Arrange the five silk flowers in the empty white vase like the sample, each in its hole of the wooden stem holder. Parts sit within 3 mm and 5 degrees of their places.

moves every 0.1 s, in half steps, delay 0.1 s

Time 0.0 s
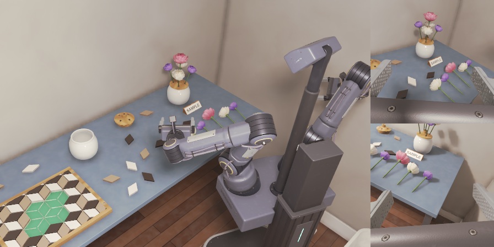C538 R678754657414530541532470590110e693688583 L511737558504516599600491498110e578694496

hold
B500502502
B502509508
B504519517
B505528525
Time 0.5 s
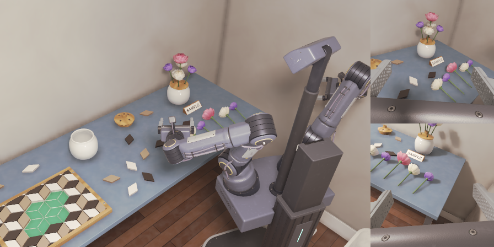C538 R673754658413530539530470591110e688688584 L507736554501516599600491500110e576694494

B506536533
R496498498 B507543540
B508551547
B509556551
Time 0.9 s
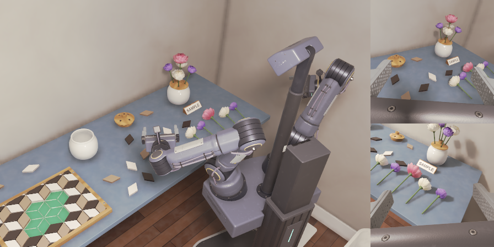C538 R634754658408530526517470594110e664688587 L484737533488516598599491514110e563694484

B509561555
B509566560
B509568562
B510569563
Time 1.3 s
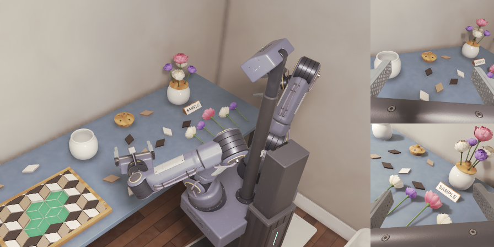C538 R591754652405530512502470595110e629688586 L463737505473516595595491529110e547694467

B510568562
B510566561
B509563558
B509560555
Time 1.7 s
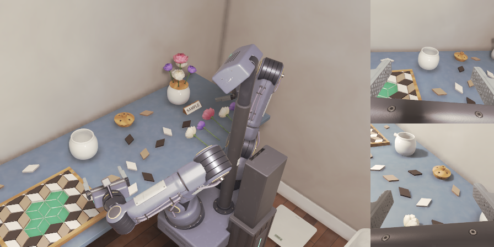C538 R543754636405530494485470594110e592688579 L444737468456516588588491546110e534694447

B509556551
B508549545
B507542539
B505533531
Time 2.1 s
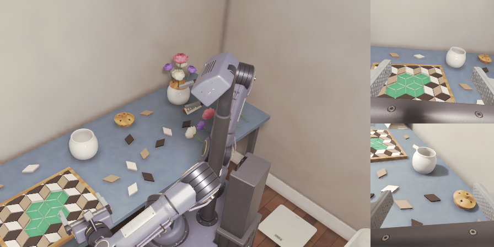C538 R509754619407530481472470591110e566688569 L434737438444516581581491558110e526694430

B504525523
B503516515
B502507506
hold
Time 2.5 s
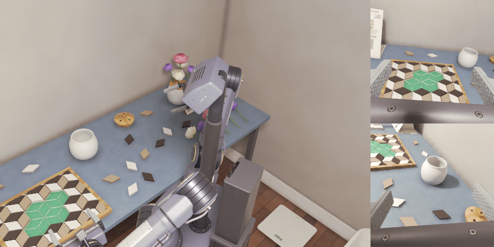C538 R498754611408530477467470590110e557688564 L432737428440516578578491562110e524694424

hold
hold
hold
R490506508500502496460
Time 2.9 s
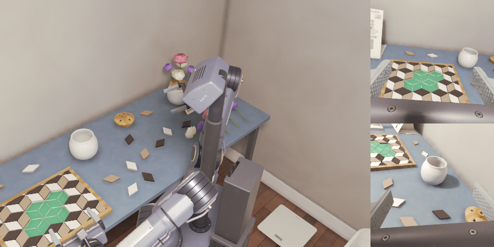C538 R498754612408531477468470590110e557688564 L432737428440516578578491562110e524694424

R478516522498504492460
R464524536496508486460
R452534548494510482500
R440542560494514478462
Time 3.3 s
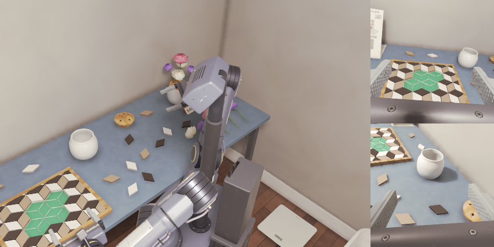C538 R489761621410540481470477593076e556690569 L432737428440516578578491562110e524694424

R430550570494516472500
R428552574494516470500
R428552574494516472500
R428552576494518472500
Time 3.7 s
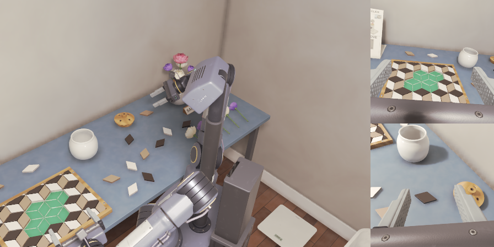C538 R474772636419558488477487596059e550695582 L432737428440516578578491562110e524694424

R426552576494518470500
R426554576494518470500
R428554574494518470500
R432556566494516474500
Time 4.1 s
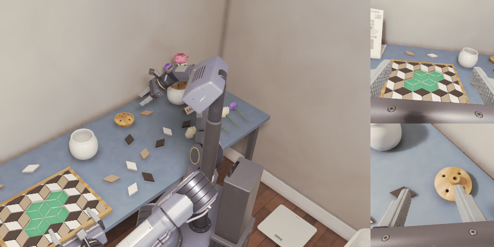C538 R458784652432573494487496599059e536704594 L432737428440516578578491562110e524694424

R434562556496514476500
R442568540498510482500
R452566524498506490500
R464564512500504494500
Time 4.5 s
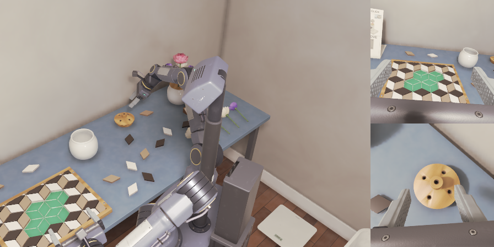C538 R446798660441581496493500600059e520717602 L432737428440516578578491562110e524694424

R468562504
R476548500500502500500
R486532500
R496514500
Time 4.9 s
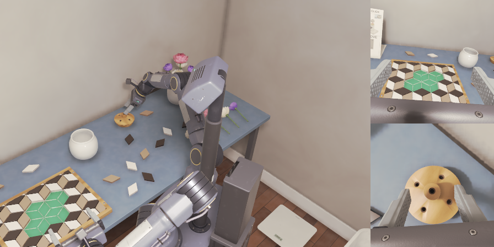C538 R441808661441581496494500600059e514723605 L432737428440516578578491562110e524694424

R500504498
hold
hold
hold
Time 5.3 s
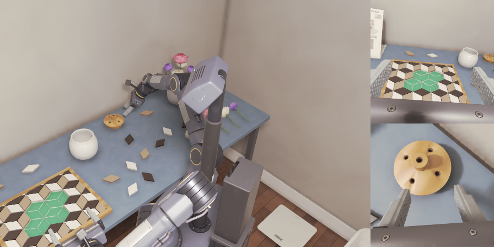C538 R441808661441581496494500600059e514724605 L432737428440516578578491562110e524694424

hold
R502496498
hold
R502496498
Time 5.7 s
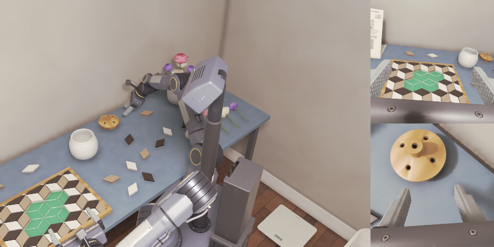C538 R441808660441581496494500600059e514724605 L432737428440516578578491562110e524694424

hold
hold
R486498492500500498500
R468498486500500494500
R446498478502500492500
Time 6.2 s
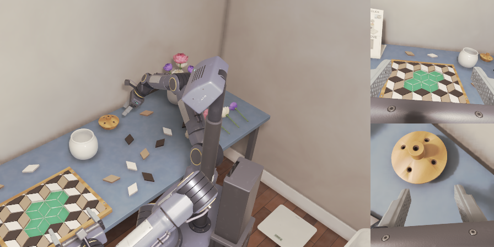C538 R437808659443582496494501600059e512724604 L432737428440516578578491562110e524694424

R432498476502500490484
R428502474502500490500
R434508476502500490500
R454518484500500494500
